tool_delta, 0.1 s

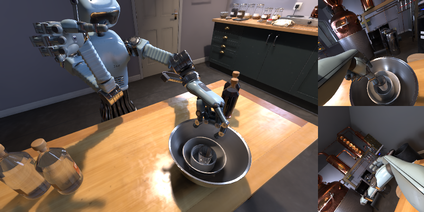R -169 56 352, 95 -5 -30, -31 -9 -95, 108, tips 16 23 126, 25 155 127, 7 155 127, -11 156 122, -28 156 103. L 142 353 332, -15 95 -26, -68 9 73, 30, tips 18 -52 128, 16 -127 128, 7 -69 79, -9 -63 66, -21 -61 58. Camera 526, -2 61 79, 100 4 0

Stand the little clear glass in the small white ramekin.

R500500500 L485532470505497502501t498499500i500500500m500500502r499500502l501501503
